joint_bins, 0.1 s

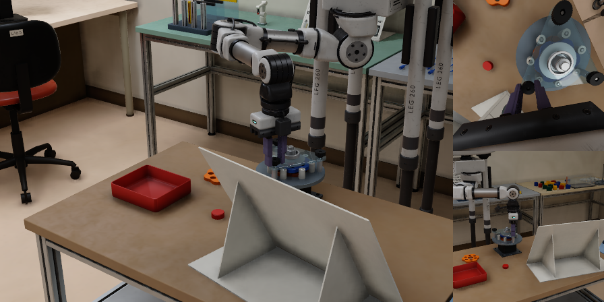R joints 50 98 -86 106 -82 92 -5, 722 34 920, 0 0 -100, -88 47 0, 24. Torso joints 599. Base. Camera 2001 778 1591, -75 -52 -40, -56 83 -1

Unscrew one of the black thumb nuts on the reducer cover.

128 126 129 128 127 130 82 1 128 128 128 128
